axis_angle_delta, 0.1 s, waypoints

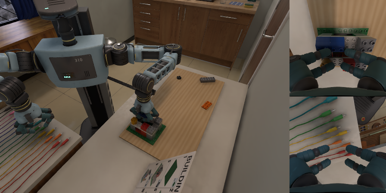R 385 -132 887, 0 0 -100, -50 86 0, 32, tips 19 -24 109, 19 24 109, -19 24 109, -19 -24 109. L 361 321 835, 0 0 -100, 67 74 0, 27, tips 19 21 109, 19 -22 109, -19 -15 109, -19 14 108. Base. Camera 845 266 1451, -71 9 -69, 14 99 -2

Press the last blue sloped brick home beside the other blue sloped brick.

right position: 0.0 -0.1 0.0; rotation: 0.27 -0.14 -0.95 0.5; gripper: 3.2; thumb: 0.0 0.0 0.0; index: 0.0 0.0 0.0; middle: 0.0 0.0 0.0; ring: 0.0 0.0 0.0
left position: 0.0 0.0 2.6; rotation: 0.38 -0.06 0.92 0.8; gripper: 2.9; thumb: 0.0 0.1 0.0; index: 0.0 -0.3 0.0; middle: 0.0 -0.5 0.0; ring: 0.0 0.6 0.0
base: 0.0 0.0 0.0
